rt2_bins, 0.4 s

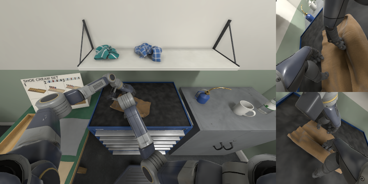R 471 75 992, -12 15 -98, 96 -23 -15, 92, tips 15 -6 125, 21 101 125, 4 100 125, -12 101 121, -28 100 105. L 618 77 976, 17 1 -99, -6 100 0, 45, tips 15 -17 125, 21 -77 125, 4 -77 125, -13 -78 122, -28 -80 109. Base. Head 0 46. Camera 114 1 1549, 70 0 -72, 0 -100 0

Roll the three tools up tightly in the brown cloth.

0 124 129 128 128 128 128 15 128 128 128 128 128 128 128 128 128 128 128 128 128 128 128 128 128 128 128 128 128 134 128 128 128 128 128 128 128 128 128 128 128 128 128 128 128 128 128 128 128 128
